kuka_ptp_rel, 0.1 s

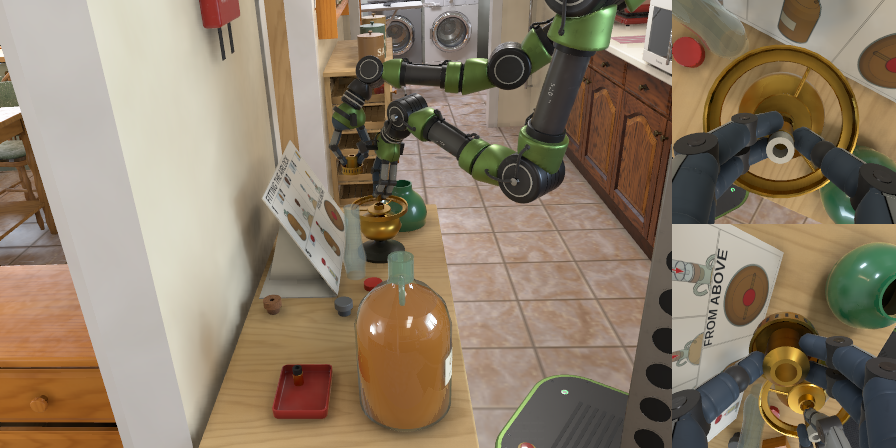R joints -24 48 47 24 -62 141, 709 108 231, 0 0 -100, -53 -85 0, 23, tips 0 -21 145, 12 20 146, -12 20 146. L joints -10 7 102 5 -67 151, 586 155 179, 14 21 -97, 83 -55 0, 9, tips 0 14 145, 12 -9 146, -12 -14 147. Torso joints 687. Base. Camera -274 1306 777, 60 -68 -43, -77 -63 -7

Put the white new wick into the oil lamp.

R: GRIP(8.1)
L: PTP_REL {A1 0.10, A2 -0.01, A3 -0.25, A4 0.08, A5 0.25, A6 -0.13}
L: GRIP(0.0)
